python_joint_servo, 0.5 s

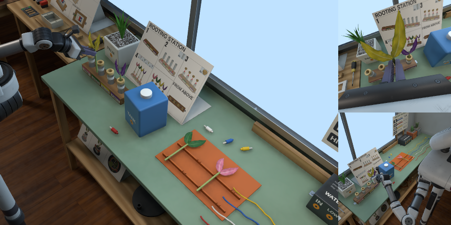R joints -106 75 82 138 116 56 155, 674 175 253, 81 -12 -58, -15 -99 -1, 7. Torso joints 670. Base. Camera 89 -892 1156, 49 49 -72, 75 -66 6
arm.servo_j([-1.847, 1.313, 1.425, 2.408, 2.023, 0.978, 2.698])
arm.gripper.move(0.007)
torso.move(0.670)
base.move(0.000, 0.000, 0.000)

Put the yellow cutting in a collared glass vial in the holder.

arm.servo_j([-1.686, 1.324, 1.435, 2.255, 2.076, 0.955, 2.678])
arm.gripper.move(0.000)
